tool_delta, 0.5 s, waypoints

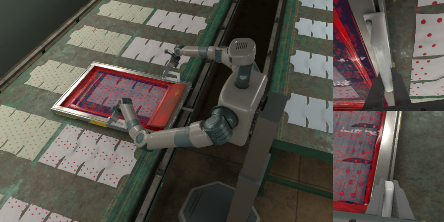R 11 1560 1985, -43 90 4, 33 12 94, 17. L -344 1553 1483, -47 84 25, -33 9 -94, 16. Base. Camera 1630, 1 70 71, 100 -2 0

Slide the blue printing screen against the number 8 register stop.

R492502513500498500484 L511501509502505499484 B500500500
